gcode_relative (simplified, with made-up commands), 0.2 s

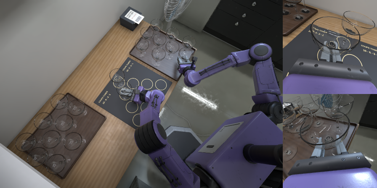R 571 -271 37, 74 -52 -43, -57 -82 0, 36. L 619 175 39, 77 48 -42, 53 -85 0, 10. Base. Camera 353 324 910, 21 -24 -95, -63 -77 6

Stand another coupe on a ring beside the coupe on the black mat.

T2 G91 G1 X0.0 Y0.0 Z0.0 A0.0 B0.0 C0.0 S0.1
